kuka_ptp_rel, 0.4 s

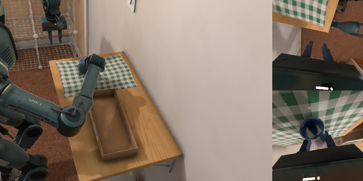R joints 68 33 -73 99 -86 62 -34, 451 13 25, -3 66 -75, -100 -3 1, 44. L joints 131 51 -124 130 -71 75 -22, 339 198 94, 0 1 -100, -100 1 0, 32. Torso joints 353. Base. Camera 219 -1007 879, 33 66 -67, 93 -35 11

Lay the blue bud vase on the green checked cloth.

R: PTP_REL {A1 -0.54, A2 -0.06, A3 -0.23, A4 -0.31, A5 -0.30, A6 -0.42, A7 -0.48}
R: GRIP(29.8)
